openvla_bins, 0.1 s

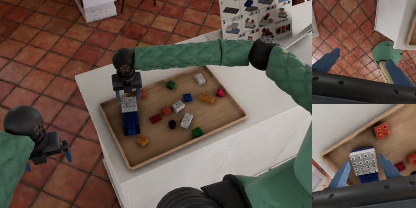R -113 -30 1222, -1 60 80, 99 -12 10, 69. L -316 172 872, -1 60 80, 97 -20 16, 110. Base. Camera 1033, 1 -60 -80

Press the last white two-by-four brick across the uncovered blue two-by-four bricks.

137 130 126 128 121 120 176 128 128 128 128 128 128 255 128 128 128
